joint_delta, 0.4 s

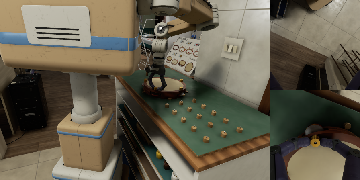R joints 79 45 -106 119 -72 -18 117, 286 -278 936, 0 1 -100, 69 72 0, 17, tips 0 -17 130, 0 17 131. L joints 99 55 -115 134 -73 -9 137, 266 321 1004, 0 0 -100, -87 49 0, 126, tips 0 101 126, 0 -101 129. Torso joints 642. Base. Camera -556 -280 1290, 91 13 -40, 15 -99 3

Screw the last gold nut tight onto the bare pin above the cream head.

R500499500499500500501543t500478508i500522507 L500499500499500501500500t500500500i500500499
